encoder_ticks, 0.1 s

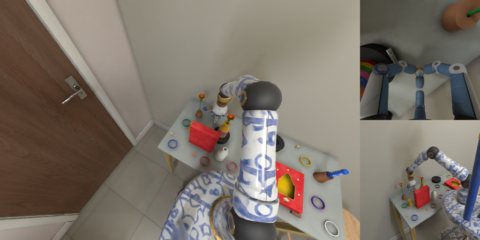R joints -24 50 0 85 0 44 18, 549 215 43, 0 0 -100, 99 10 0, 16, tips 0 -17 132, 14 7 132, -13 7 132. Torso joints 535. Base. Camera 2 185 767, 49 27 -83, 48 -88 0
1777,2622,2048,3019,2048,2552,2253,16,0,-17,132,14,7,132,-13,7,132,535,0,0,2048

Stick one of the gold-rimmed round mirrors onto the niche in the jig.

1825,2613,2050,2977,2053,2607,2215,1,0,-15,131,11,6,130,-10,6,130,535,0,0,2048
